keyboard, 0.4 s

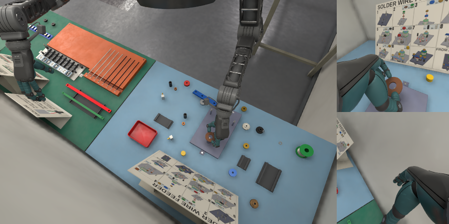R -508 563 379, 0 100 0, -6 0 -100, 96, tips 15 -12 123, 21 106 124, 4 106 125, -13 107 122. L 107 879 252, -36 93 -8, -20 0 98, 25, tips 17 -19 107, 17 -73 108, 6 -45 63, -10 -42 56. Base. Camera 974, -9 91 40, 100 10 0

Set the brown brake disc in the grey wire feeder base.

L> a2 f4 w1 x15
